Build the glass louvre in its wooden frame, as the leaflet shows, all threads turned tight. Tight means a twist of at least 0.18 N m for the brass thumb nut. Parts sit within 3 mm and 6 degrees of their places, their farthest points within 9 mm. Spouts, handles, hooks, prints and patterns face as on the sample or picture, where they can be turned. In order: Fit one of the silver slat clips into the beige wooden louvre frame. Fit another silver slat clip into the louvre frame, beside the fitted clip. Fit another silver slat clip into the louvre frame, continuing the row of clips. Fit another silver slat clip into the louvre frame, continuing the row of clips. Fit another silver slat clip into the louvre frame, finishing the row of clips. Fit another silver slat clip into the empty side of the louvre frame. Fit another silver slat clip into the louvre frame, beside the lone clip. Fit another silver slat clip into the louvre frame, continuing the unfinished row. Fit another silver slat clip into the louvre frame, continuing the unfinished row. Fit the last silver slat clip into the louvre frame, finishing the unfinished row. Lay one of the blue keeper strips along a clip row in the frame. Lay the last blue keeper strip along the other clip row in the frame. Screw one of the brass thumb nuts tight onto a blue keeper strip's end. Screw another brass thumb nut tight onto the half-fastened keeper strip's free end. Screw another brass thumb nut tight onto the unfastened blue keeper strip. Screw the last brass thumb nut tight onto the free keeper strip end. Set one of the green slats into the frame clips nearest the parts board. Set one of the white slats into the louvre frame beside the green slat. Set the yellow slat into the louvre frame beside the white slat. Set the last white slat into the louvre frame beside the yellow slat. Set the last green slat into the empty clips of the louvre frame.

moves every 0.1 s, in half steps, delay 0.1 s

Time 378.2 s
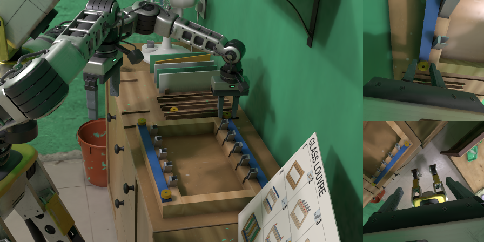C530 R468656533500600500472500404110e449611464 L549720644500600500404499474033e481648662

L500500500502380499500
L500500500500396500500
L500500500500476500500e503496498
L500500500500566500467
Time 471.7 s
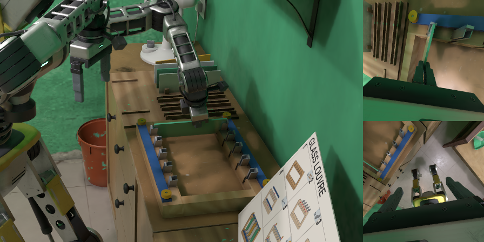C530 R458656552500600500463500407110e432610486 L525716622510589545522543412010e496645661

hold
L499492496
L502478489
L504454488499500498500
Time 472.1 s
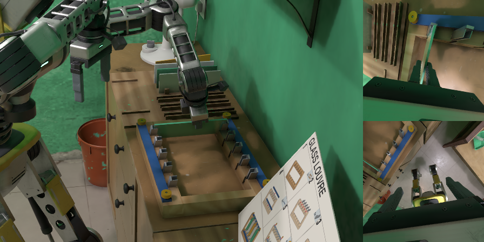C530 R458656552500600500463500407110e432610486 L525715622510588545521543412014e496645661

L504430492498500497500
L500434522495500496500
L496466565492500496500
L490494600491500494508
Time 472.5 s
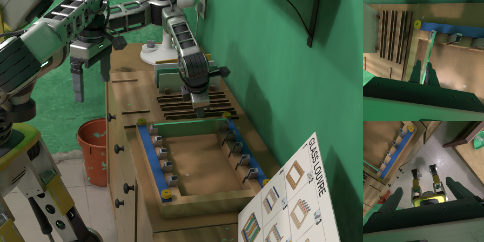C530 R458656552500600500463500407110e432610485 L526703622512589544522540411014e494640664

L487506610490500492500
L486508608490500492500
L487508607488500493500
L488508609490500492500
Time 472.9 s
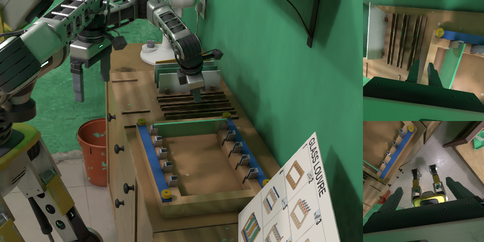C530 R458656552500600500463500407110e432610485 L524703644517591537524532408022e478645685

L488508609490500492500
L487508607490502492500
L487508607490500492500
L488508609490500492500e402544527
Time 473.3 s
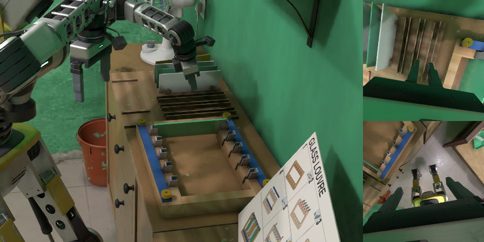C530 R458656552500600500463500407110e432610485 L521705667522593529525523406022e456654700

L488506609490500492500e410544517
L487508607490500492500e423538508
L487508607491500494500e433530504
L487506607490502492500e444528499
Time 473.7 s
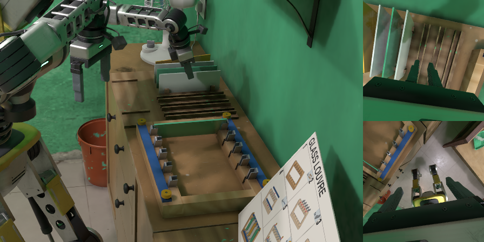C530 R458656552500600500463500407110e432610485 L519706690528594522526515405022e437662704

L488506609490502492500e457522497
L489506606490500492500e469516497
L488506602491500494500e479512497
L490504586493500493500e489508498
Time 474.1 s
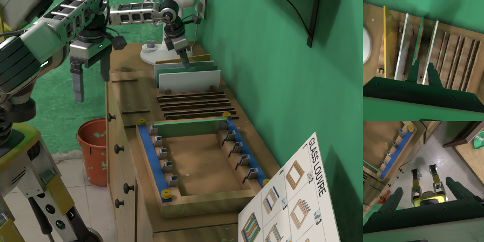C530 R458656552500600500463500407110e432610485 L516708713532594514526506404022e427667704

L493504562e494504499
L496502537498500497500
L498500518
L500500507
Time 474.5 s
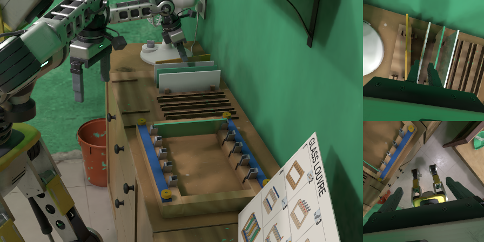C530 R458656552500600500463500407110e432610485 L514709727536593510526501403022e426668703

L499500503
L500500500
hold
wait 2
L502516499
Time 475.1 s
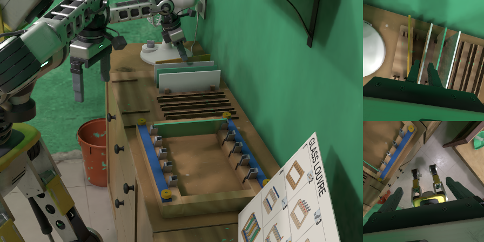C530 R458656552500600500463500407110e432610486 L514709728536593510526500403022e426668703

L503532501
L501540502
L500538500e498512497
L500526500
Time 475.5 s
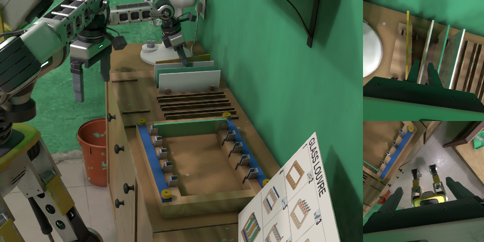C530 R458656552500600500463500407110e432610486 L515714728536593510526501403022e425668703

L500514500
hold
L500502500
L500500500500500500478
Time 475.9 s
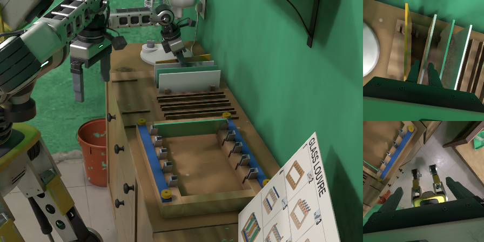C530 R458656552500600500463500407110e432610485 L514718728536593510526501403022e425670703

hold
hold
hold
L500496500
L500482500
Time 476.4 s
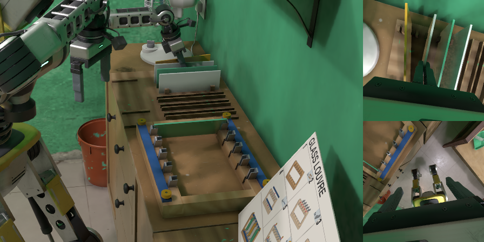C530 R458656552500600500463500407110e432610485 L514718728536593510526501403004e425670703

L502460499
L501428494
L502404484e509486503
L504408456503500501500e511492502
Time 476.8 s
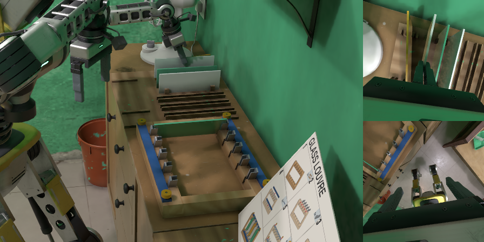C530 R458656552500600500463500407110e432610485 L515710728536593510526501403004e426668703

L507428428507500500500
L508458403509500503500
L510482392509502503500
L509496388509502503500e523490502
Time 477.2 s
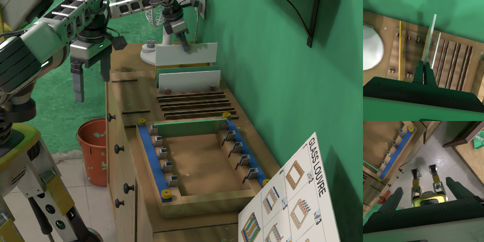C530 R458656552500600500463500407110e432610486 L516695714535593514526505404004e428665704

L509500388509500503500e534490501
L511498387510500501500e548482499
L511500387510502501500e560474496
L509500388509502503500e574468492
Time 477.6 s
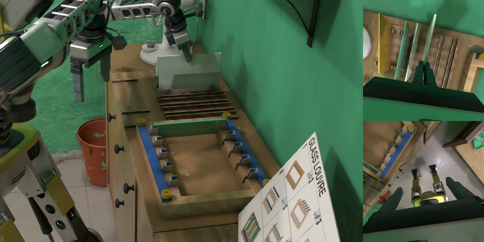C530 R458656552500600500463500407110e432610486 L518695690533592521525513404004e435662704

L509498388509500503500
L509498388509500503500
L509498388509500503500
L509498388509500503500
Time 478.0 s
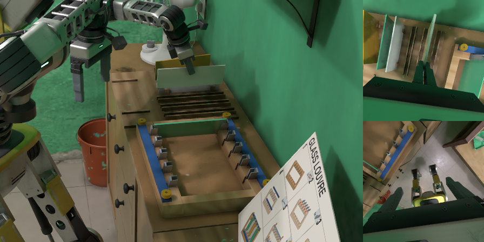C530 R458656552500600500463500407110e432611486 L520695666531591528525521405004e452655701

L509498388510502501500e606456436
L509498388510502501500e603454427
L509496388508500502500e600458409
L511498387509500503500e594466399
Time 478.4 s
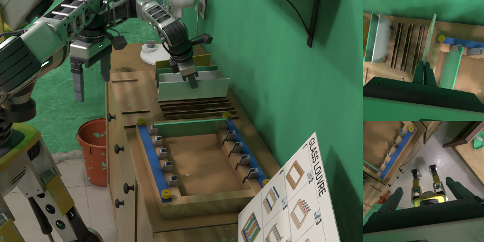C530 R458656552500600500463500407110e432610486 L522695642530589535524528407004e475646688

L511498387511502502500e584472391
L508498386509502503500e569466384
L508498386508502502500e555460377
L510498390510500501500e541458371
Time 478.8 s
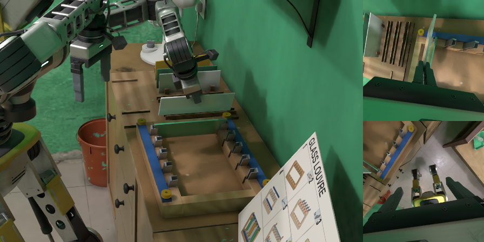C530 R458656552500600500463500407110e433610486 L524695618528587541523536409004e493639665

L509502398510500501500e530474379
L505516432506502501500e518496418
L499528469503502501500
L499524496
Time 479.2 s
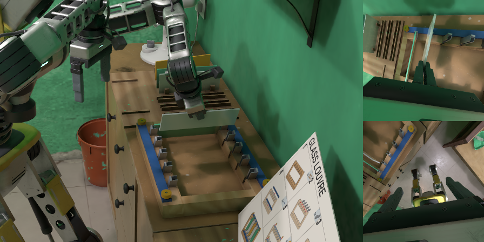C530 R458656552500600500463500407110e432610486 L526696598527584547522542412004e499634642

L498512501
L499504503
hold
hold
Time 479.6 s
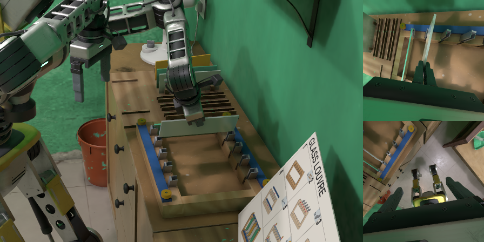C530 R458656552500600500463500407110e432610486 L525700597527584547522542412004e500635641

hold
L499498498
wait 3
L498500501503500501500
L498504501
L497508502
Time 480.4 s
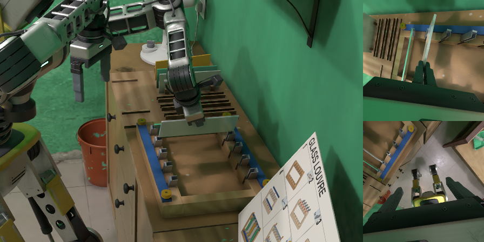C530 R458656552500600500463500407110e432610485 L525701598527584547522543412004e500635640

L498510504
L499510506
L499508506
L498508504
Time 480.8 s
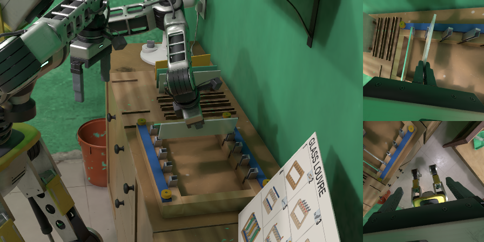C530 R458656552500600500463500407110e432610485 L525703598527584547522543412004e500636641

L498508504
L499510506
L499510506
L498508504
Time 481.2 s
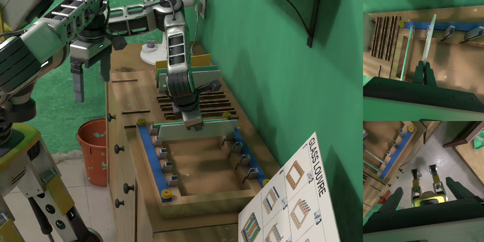C530 R458656552500600500463500407110e432610485 L525705600527584548522543412004e500637641

L498508504
L499508506
L499508506
L498508504
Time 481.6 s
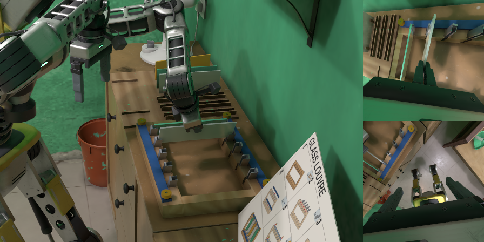C530 R458656552500600500463500407110e432610485 L524707601527584547522543412004e501639642

L498510504
L499510506
L499508506
L498508504
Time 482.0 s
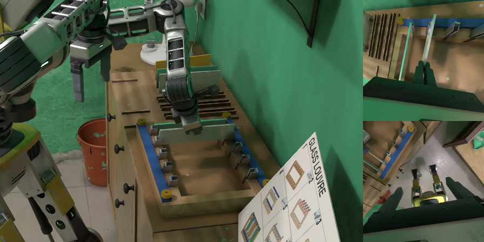C530 R458656552500600500463500407110e432610485 L524710602527584547522543412004e501640643

L498508504
L498508504
L498508504
L499510506
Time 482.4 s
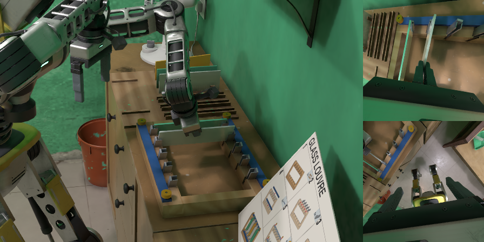C530 R458656552500600500463500407110e432610485 L524712603527584547522543412004e501641643

L499510506
L498508504
L498508504
L499508506
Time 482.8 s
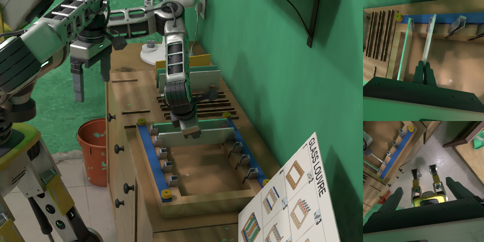C530 R458656552500600500463500407110e432610485 L524714603527584547522543412004e501642644

L499506506
L499504503
L498504501502500499500
L499506503
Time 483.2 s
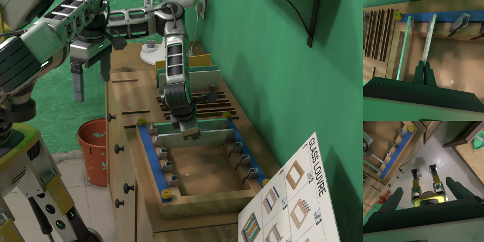C530 R458656552500600500463500407110e432610485 L523716604527584547522543412004e501643645

L499506503
L499506506
hold
hold
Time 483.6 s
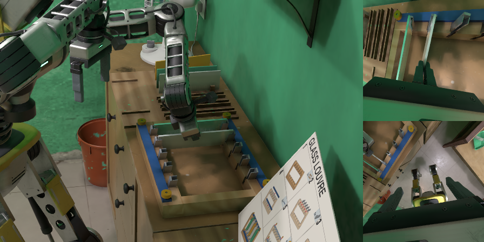C530 R458656552500600500463500407110e432610485 L523716604527584547522543412004e501643645

L500498500
hold
hold
hold
hold
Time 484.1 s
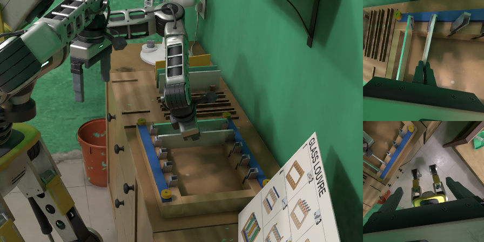C530 R458656552500600500463500407110e432610485 L523716605527584548522543412004e501643645

hold
L500500500500500500510
hold
hold
hold
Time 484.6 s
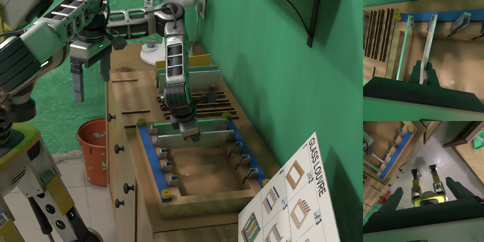C530 R458656552500600500463500407110e432610485 L523716605527584548522543412014e501643645

L501494497
L502480492
L504456488499500498500
L506430494
L503430522494498499500
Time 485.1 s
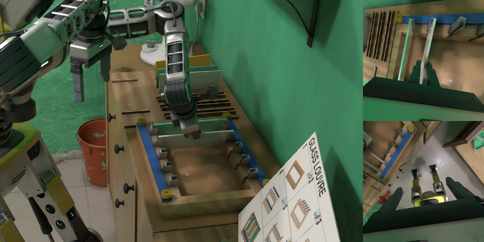C530 R458656552500600500463500407110e432610485 L524712603527584548522543412014e501641644

L497462567492496498500
L493492601491496497508
L491506612491496497500
L490506610491496497500
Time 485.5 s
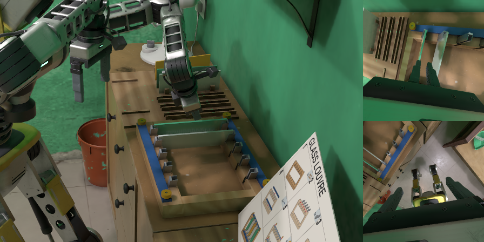C530 R458656552500600500463500407110e432610485 L524702615528586544524538411022e495638660

L490506610492496498500
L491506612492494498500
L491506612491494497500
L491506612492496496500
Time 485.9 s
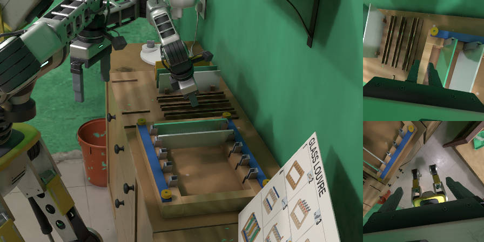C530 R458656552500600500463500407110e432610485 L522704639528588538528531409022e480643684

L491506612492496496500
L491506612491494497500
L491506612491494497500e392554541
L491506612491496497500e398556527
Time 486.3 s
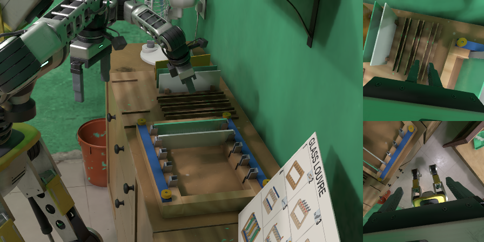C530 R458656552500600500463500407110e432610485 L520705662529590533532523408022e457654699

L490506610491496497500
L490506610493496497500
L491506612493496497500
L491506612491496497500e444530499
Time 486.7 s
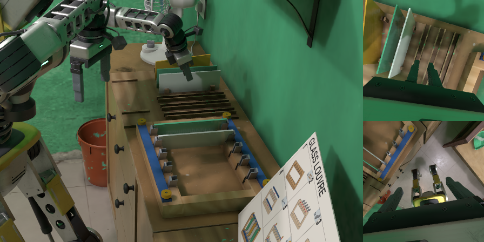C530 R458656552500600500463500407110e433610485 L518706686531591528535516408022e437664704

L491506612491494497500e455528497
L491504612492494496500e466520496
L491504609492496496500e479510497
L491504609491496497500e492506498
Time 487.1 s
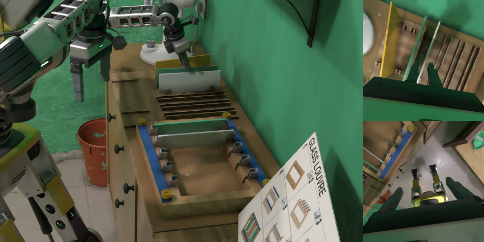C530 R458656552500600500463500407110e432610485 L516707710532592522539509408022e427669703

L491504609491496497500e502504499
L493504594493496497500e510500501
L494502567496498498500
L498500540
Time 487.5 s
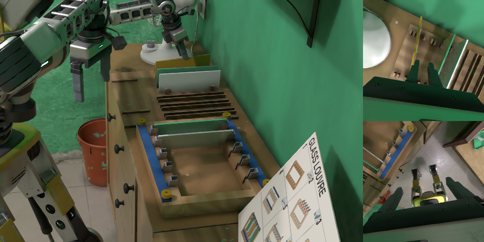C530 R458656552500600500463500407110e432610485 L513709733533593517542501409022e427670703

L500500522500498500500
L499500510
hold
hold
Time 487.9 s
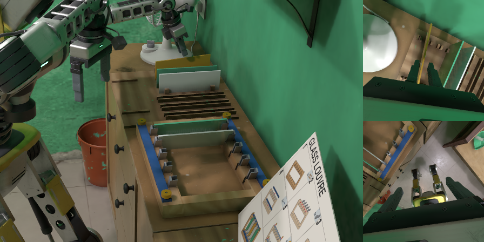C530 R458656552500600500463500407110e432610485 L513709738534593516542500409022e429669703

hold
hold
hold
L503516501
L503534501
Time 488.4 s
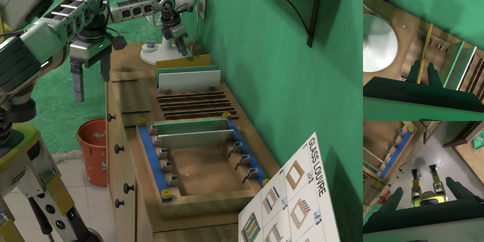C530 R458656552500600500463500407110e432610485 L513709739534593516542501409022e428669703

L503540501
L500538500e498512497
L500526500
L500516500
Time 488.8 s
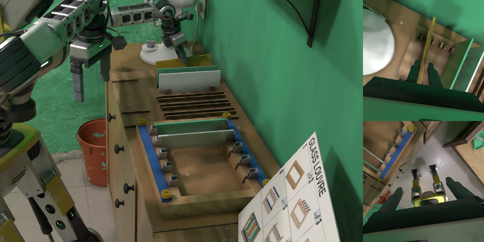C530 R458656552500600500463500407110e432610486 L513717739534593516543500409022e428670703

hold
hold
L500500500499500498477
hold
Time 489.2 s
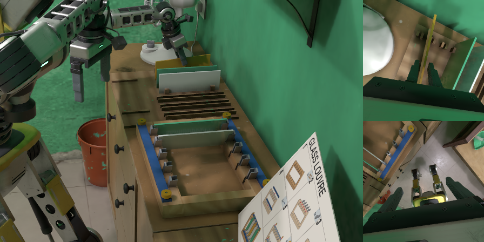C530 R458656552500600500463500407110e432610485 L514718739534593516542500409022e428671703

L500500500500500500500
hold
L500496500
L500482500
L499460498
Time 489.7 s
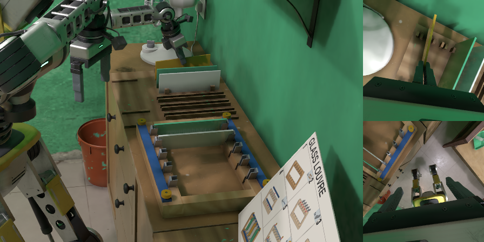C530 R458656552500600500463500407110e432610485 L513718739534593516542500409004e428671703

L501426494e504488502
L503402483e509486503
L506404455504502499500e505484504
L507426423507504503500e501492502
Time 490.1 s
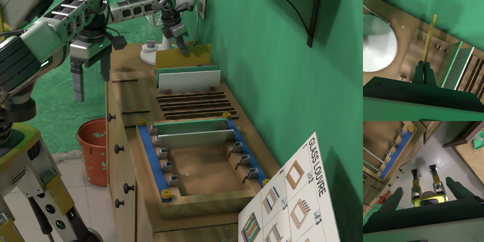C530 R458656552500600500463500407110e432610485 L514705737534593516542500409004e429668703

L509458402508504502500
L513484390508504502500
L513498386508504504500
L511500384508504504500e524492501
